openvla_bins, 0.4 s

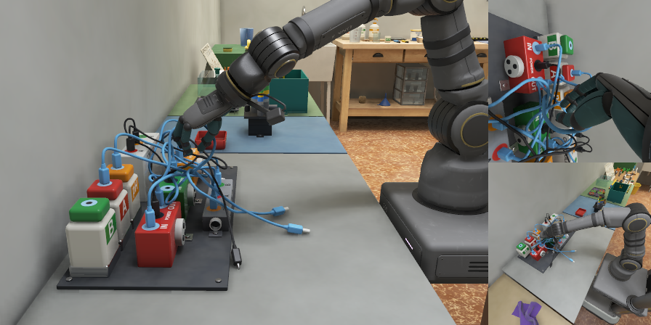R -86 -27 811, -21 64 74, -91 14 -39, 9, tips 13 28 105, 18 50 106, 4 50 106. Base. Camera 415, 0 -94 -33

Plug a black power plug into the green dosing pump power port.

156 146 77 103 140 126 95 128 120 128 128 136 128 128 139 127 128 128 128
